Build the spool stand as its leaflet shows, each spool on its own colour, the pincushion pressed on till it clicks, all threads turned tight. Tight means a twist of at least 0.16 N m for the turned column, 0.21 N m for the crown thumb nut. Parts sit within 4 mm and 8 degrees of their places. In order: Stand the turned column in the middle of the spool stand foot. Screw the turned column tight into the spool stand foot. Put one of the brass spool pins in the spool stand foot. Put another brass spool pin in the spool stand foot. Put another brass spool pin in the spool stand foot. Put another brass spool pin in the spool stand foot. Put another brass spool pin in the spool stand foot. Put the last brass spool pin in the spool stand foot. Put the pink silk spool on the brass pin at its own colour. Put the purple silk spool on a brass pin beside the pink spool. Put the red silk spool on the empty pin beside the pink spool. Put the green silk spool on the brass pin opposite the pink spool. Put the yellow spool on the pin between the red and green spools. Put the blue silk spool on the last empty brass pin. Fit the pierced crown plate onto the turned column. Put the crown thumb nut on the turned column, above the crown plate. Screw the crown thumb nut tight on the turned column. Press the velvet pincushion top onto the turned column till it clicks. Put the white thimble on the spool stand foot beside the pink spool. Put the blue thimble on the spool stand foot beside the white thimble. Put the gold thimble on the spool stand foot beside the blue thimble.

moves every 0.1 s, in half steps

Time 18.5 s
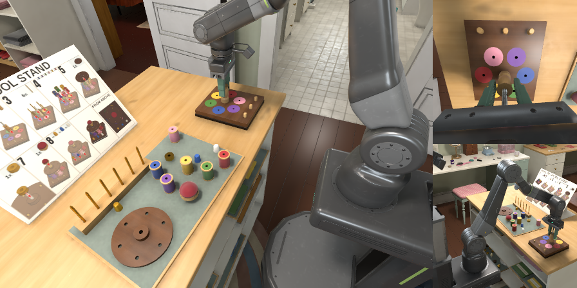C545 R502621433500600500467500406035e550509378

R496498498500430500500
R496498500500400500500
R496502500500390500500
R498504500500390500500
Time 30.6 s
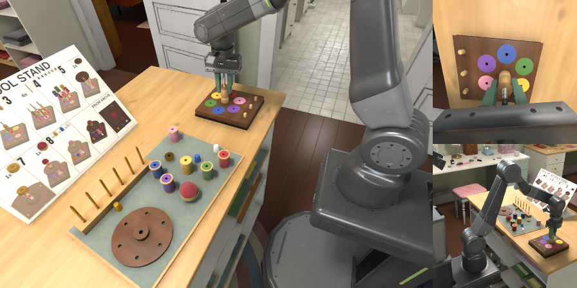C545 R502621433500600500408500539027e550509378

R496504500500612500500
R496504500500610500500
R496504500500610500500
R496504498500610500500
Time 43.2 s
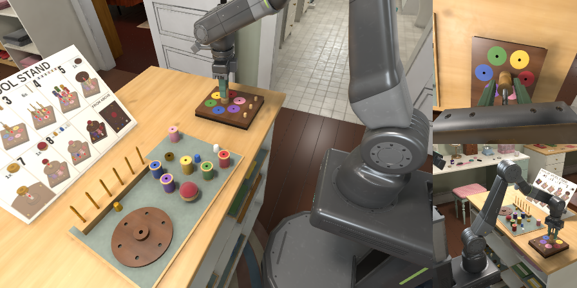C545 R502622433500600500512500599035e550509378

R498502500500438500500
hold
hold
hold
hold
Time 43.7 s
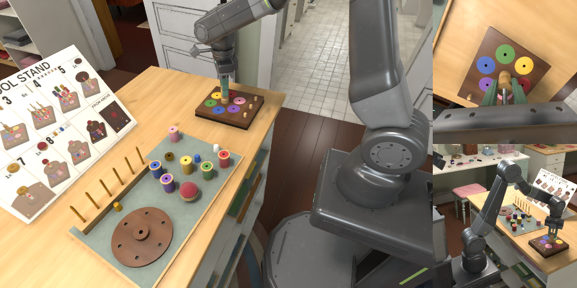C545 R502621433500600500485500599026e550509378

R496504498500546500500
R496504498500592498500
R496504500500610498500
R496504500500612500500
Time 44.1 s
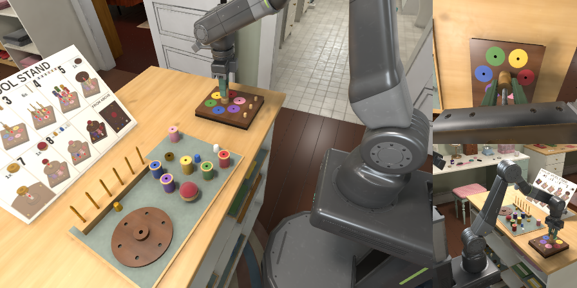C545 R502622433500600500538500592026e550509378

R496504500500614500500
R496504498500612500500
R496504498500612500500
R496504498500612500500
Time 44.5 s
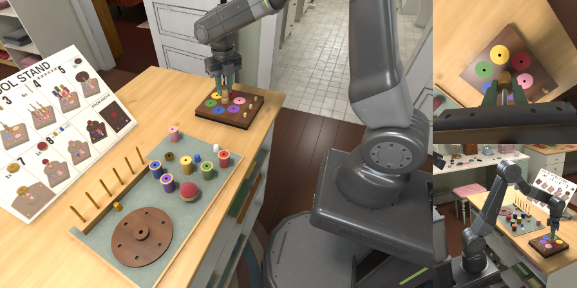C545 R502622433500600500595500533026e550509378

R496504498500612500500
R496504498500612500500
R496504498500612500500
R496504498500612500500
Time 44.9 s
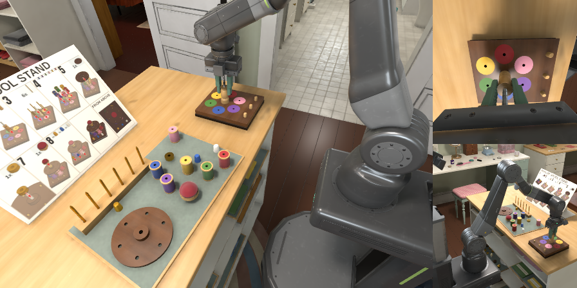C545 R502622433500600500587500451026e550509378

R496504498500612500500
R496504498500604500500
R496504498500566500500
R496504498500526500500
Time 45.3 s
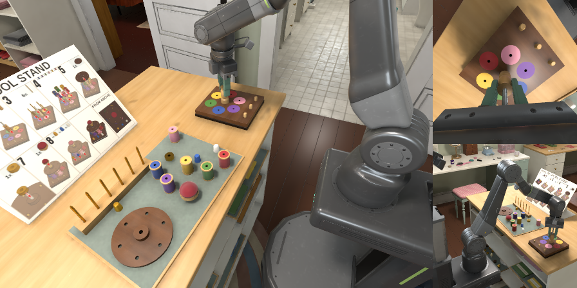C545 R502622433500600500536500407026e550509378

hold
hold
R496504498500502500510
R496504498500502500509
hold
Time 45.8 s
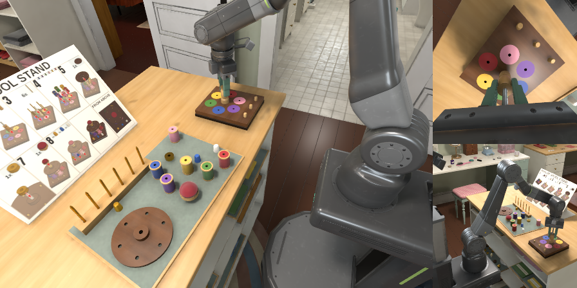C545 R502622433500600500534500406032e550509378

hold
R496500500
R498482500
R498460500
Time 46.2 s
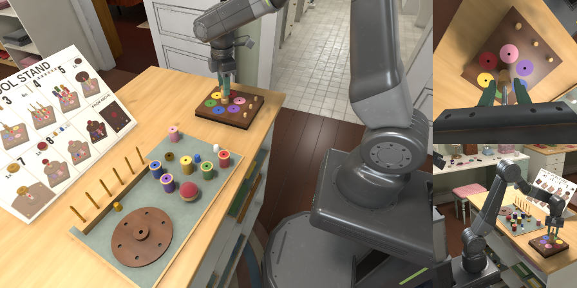C545 R502619433500600500533500406035e550508377

R498432500
R496410500500498500500
R492400495500494500500
R485406487498488498487
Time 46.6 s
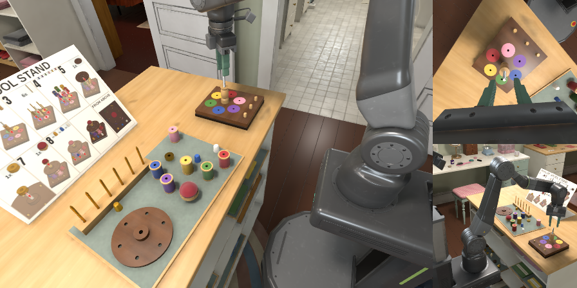C545 R502599433499600500536500407035e558504372

R462436462498478498500
R440470436500470500500
R429498421500468500500
R427510419500468500500
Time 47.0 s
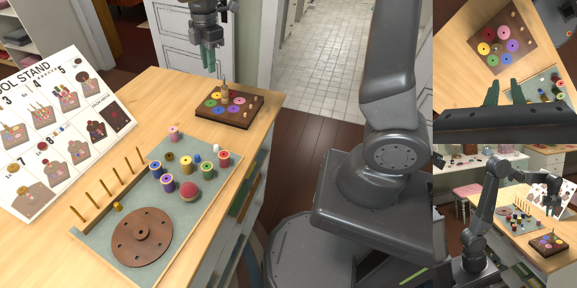C545 R488593417500600500558500419022e555504366

R427516419500466500500
R427516419500466500500
R427516419498468500500
R427514419498468500500
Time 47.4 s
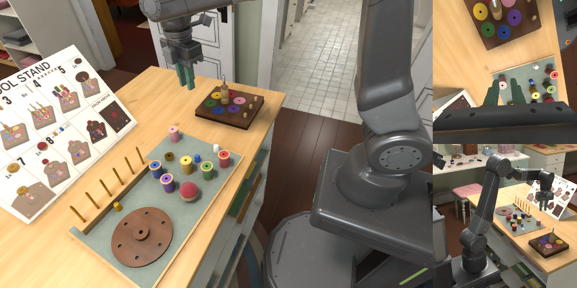C545 R474595401500600500574500433022e549506362

R427514419500466500500
R427514419500466500500
R427516419498468502500
R427516419498468502500
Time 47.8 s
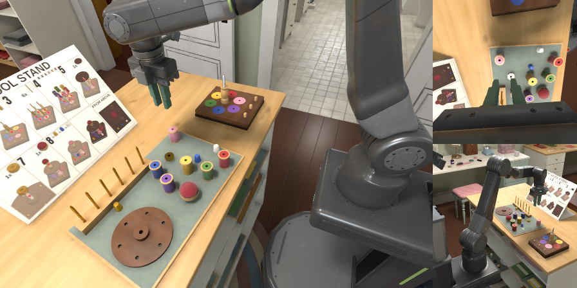C545 R459598383500600500589500454022e540510356

R429516419500466500500
R429522421500466500500
R434538430498468500500
R446552442498472500500
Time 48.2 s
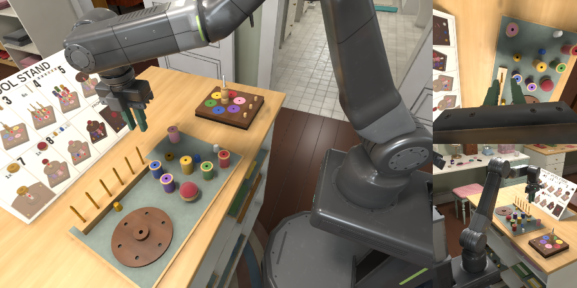C545 R446604367501600500597499477022e529517350

R466552464500478500500
R485542483500486502500
R494524496500492502500
hold
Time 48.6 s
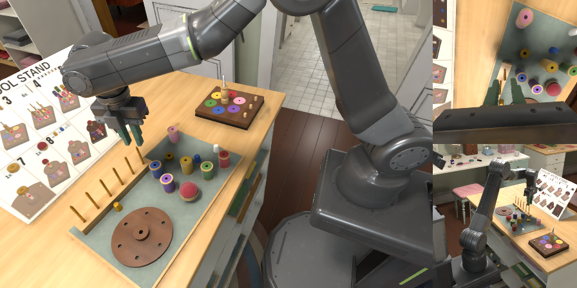C545 R443610364500600500599500487022e524520348

R496504500
hold
R496506500
R498518500
R498534500
R496548500
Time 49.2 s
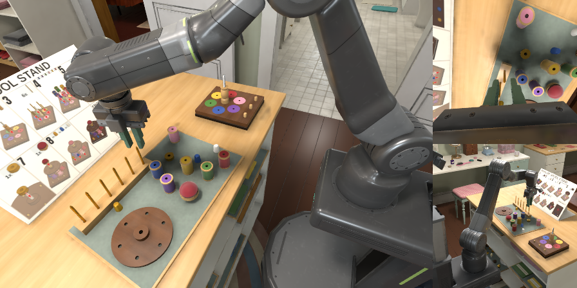C545 R443614364500600500599500487022e523521348

R496554500
R498546500
R496534500
R496518500
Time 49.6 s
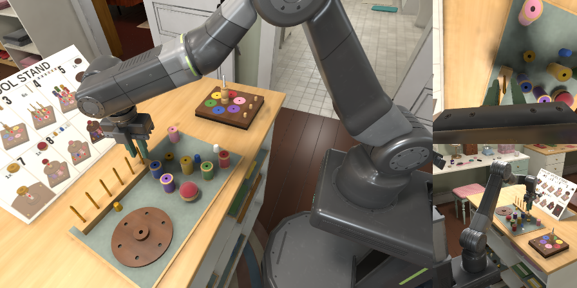C545 R443623364500600500599500487022e520524348

hold
hold
R496502498500500498478
hold
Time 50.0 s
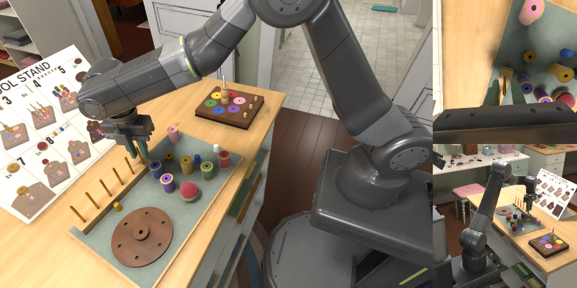C545 R443623364500600500599500487022e520524348

R496504500
hold
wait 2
R496502500
R496488500
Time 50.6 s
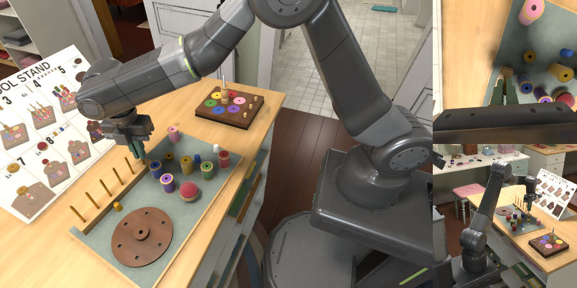C545 R443623364500600500599500487005e520524348

R496470500500500500500
R498456500500498500500
R500446502500494500500
R509430515500486500500
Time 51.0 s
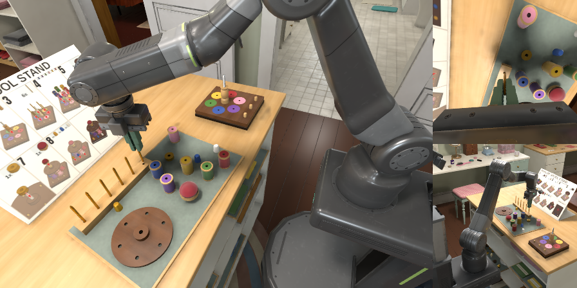C545 R443614364500600500599500489005e523521348

R520418529500478500500
R537424548500476500500
R548440563500476498500
R557458574500476498500
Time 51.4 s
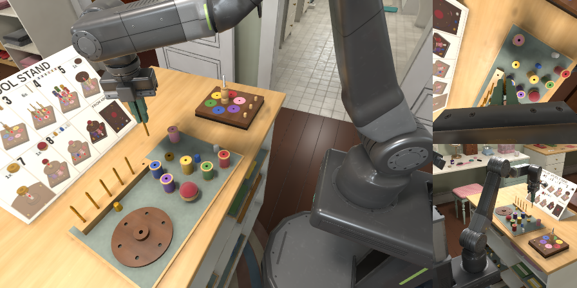C545 R451597374499600500600501506005e534514352

R561472578500474498500
R563480582500474500500
R565486582500476498500
R565490582502476498500
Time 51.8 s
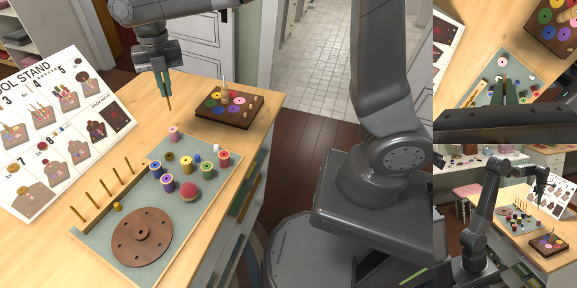C545 R466592392500600499597500525005e544508359

R565492582502474498500
R565490582500474500500
R565490584500476500500
R565492584500476498500
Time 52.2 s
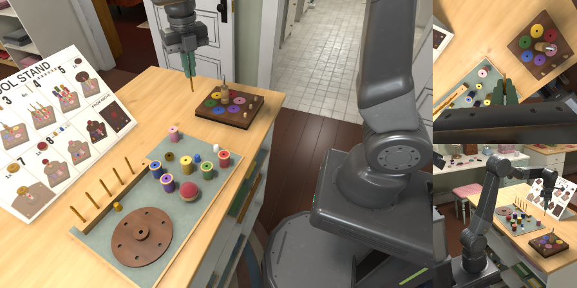C545 R481589411499600499590501543005e552505364

R565490582502476498500
R565492582502476498500
R565494582500474500500
R565504582500474500500
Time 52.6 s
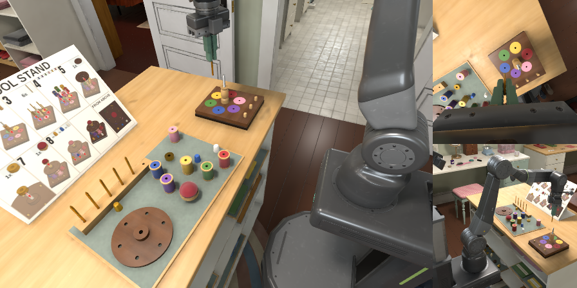C545 R495587429500600499580501559005e558504370

R563518580502476498500
R550544565502476498500
R535570548500476498500
R518588525500478500500
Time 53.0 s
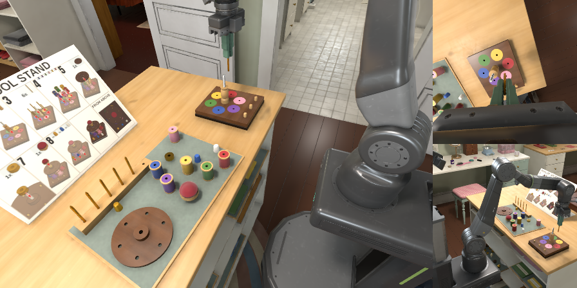C545 R507595444500600499568500573005e559505377

R503592508502480500500
R498574500502484500500
R496550498500488500500
R498526498
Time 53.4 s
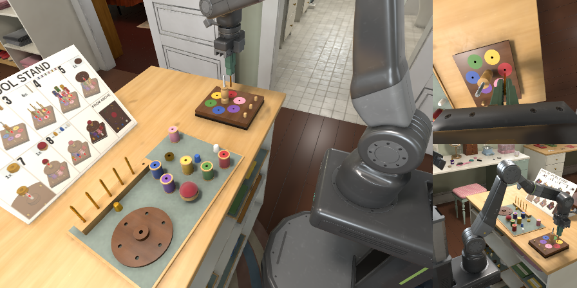C545 R508611445500600499558500581005e555508381

hold
hold
R496502500
R496504500
R496514500
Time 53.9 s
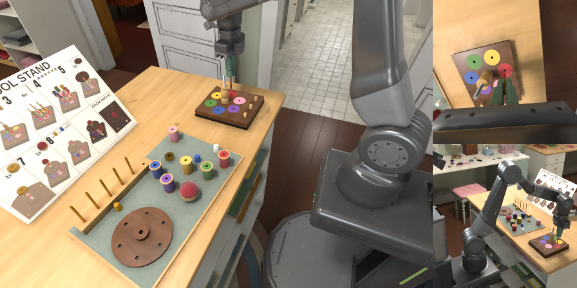C545 R508612445500600499558501582005e554508381

R496524500
R496526500
R496522500
R498520500
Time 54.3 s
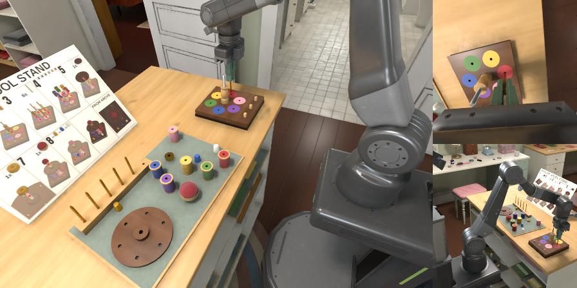C545 R508616445500600499558501581005e553509383

R498520500
R498518500
R496518498
R496518500502500500500
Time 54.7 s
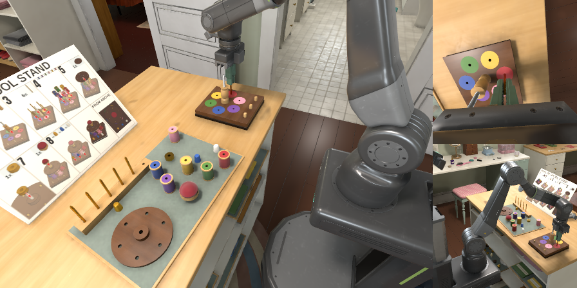C545 R508620445500600499558501581005e551510384

R496516500
R496510500
hold
R496504500
hold
R496504500500500500512
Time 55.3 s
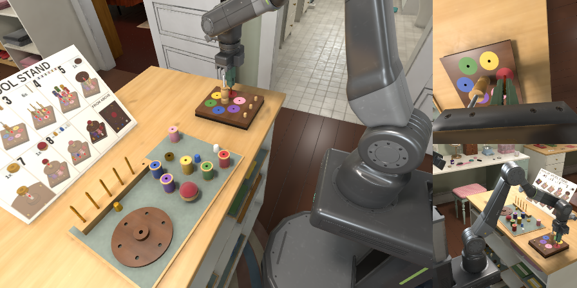C545 R508622445500600500558500581005e551511384

hold
hold
hold
hold
hold
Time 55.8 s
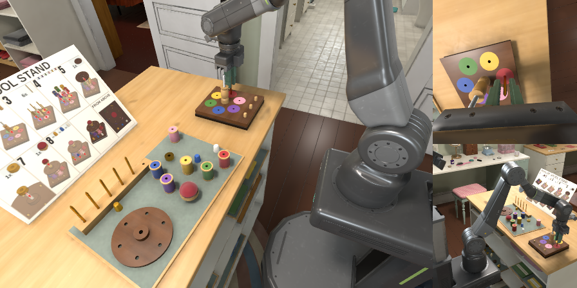C545 R508622445500600500558500581017e551511384

R498498498
R498482498
R498460500
R496430500
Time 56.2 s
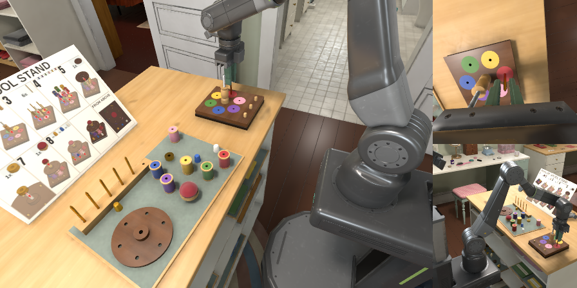C545 R508617445500600500558500581017e552509383

R492410495500500500505
R480412475
R461428453
R444458434
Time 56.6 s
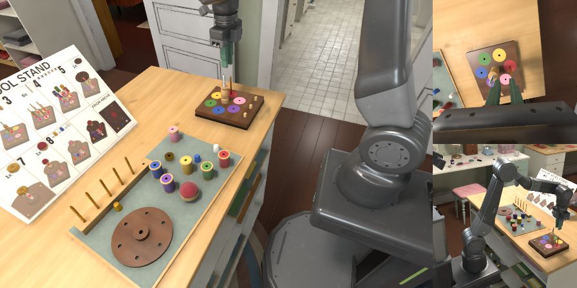C545 R504599440500600500558500581022e558505375

R433486422
R429504415
R429510415
R431514417
